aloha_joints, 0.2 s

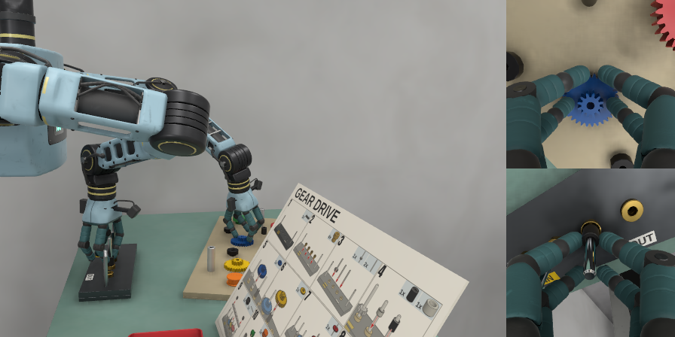R joints 83 5 -116 125 -112 71 64, 195 24 53, -2 3 -100, -49 -87 -2, 13, tips 19 -14 131, 19 15 131, -19 14 131, -19 -12 130. L joints 90 22 -121 77 -100 61 8, 564 157 41, 21 15 -97, 60 -80 0, 6, tips 19 14 128, 19 -9 127, -19 -24 131, -19 24 131. Torso joints 730. Base. Camera 275 -947 424, 26 95 -17, 97 -26 3
[1.568, 0.389, -2.106, 1.340, -1.740, 1.061, 0.138, 0.06, 0.019, 0.014, 0.128, 0.019, -0.009, 0.127, -0.019, -0.024, 0.131, -0.019, 0.024, 0.131, 1.441, 0.085, -2.017, 2.184, -1.956, 1.246, 1.125, 0.11, 0.019, -0.014, 0.131, 0.019, 0.015, 0.131, -0.019, 0.014, 0.131, -0.019, -0.012, 0.130, 0.730, 0.000, 0.000, 0.000]

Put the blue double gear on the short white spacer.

[1.573, 0.389, -2.106, 1.345, -1.739, 1.068, 0.139, 0.06, 0.019, 0.014, 0.128, 0.019, -0.009, 0.127, -0.019, -0.008, 0.126, -0.019, 0.007, 0.126, 1.441, 0.086, -2.018, 2.184, -1.958, 1.245, 1.126, 0.14, 0.019, -0.017, 0.131, 0.019, 0.017, 0.131, -0.019, 0.016, 0.131, -0.019, -0.014, 0.130, 0.730, 0.000, 0.000, 0.000]
